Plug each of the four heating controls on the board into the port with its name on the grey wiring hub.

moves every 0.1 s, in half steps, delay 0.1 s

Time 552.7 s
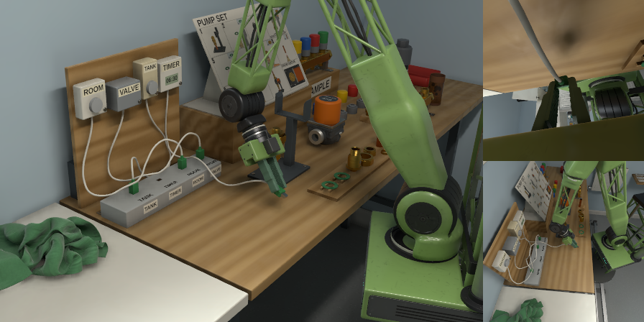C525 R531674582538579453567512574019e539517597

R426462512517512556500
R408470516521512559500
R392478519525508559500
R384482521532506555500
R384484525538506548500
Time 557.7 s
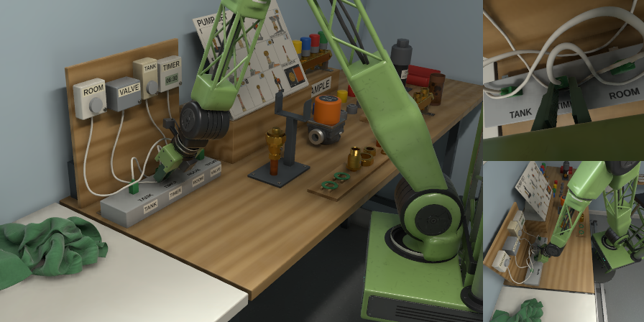C525 R453675599451580535558500581019e530518572

hold
R495508503
R495504503
R495500503
R495498503
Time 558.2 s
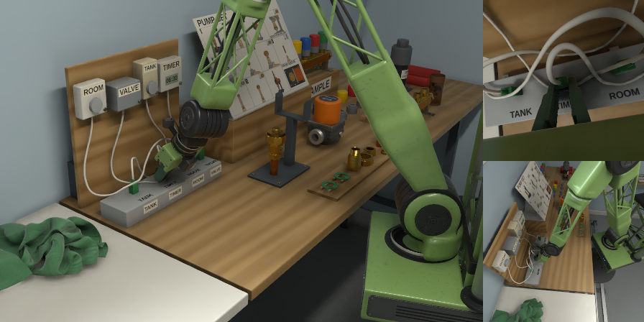C525 R453675599452581534558500581019e530518572

hold
hold
hold
R495498504501500502515
hold
hold
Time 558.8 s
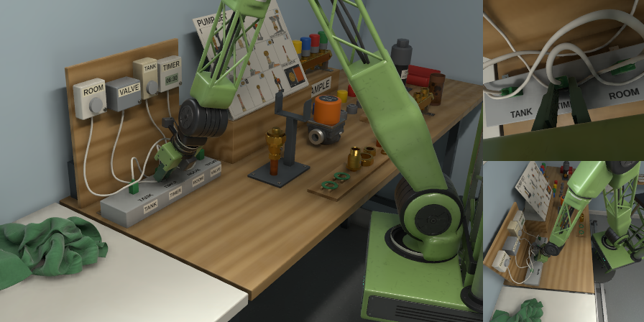C525 R453675599452581534558501581022e530518572

hold
hold
hold
R503492496501498502500
R511478490502498504500
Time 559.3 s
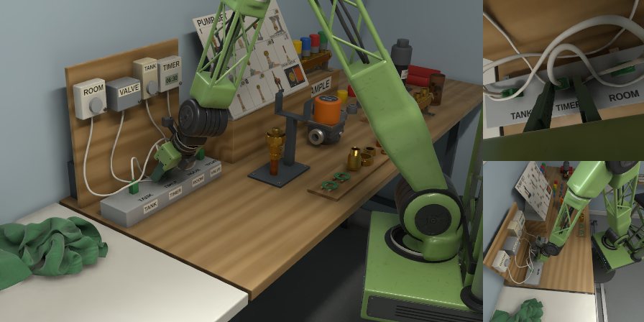C525 R453675599452581534558500581034e530518572

R525454482
R535430475503500501500
R542420472502500499506
R542424472501502497500
R538434473498502496509
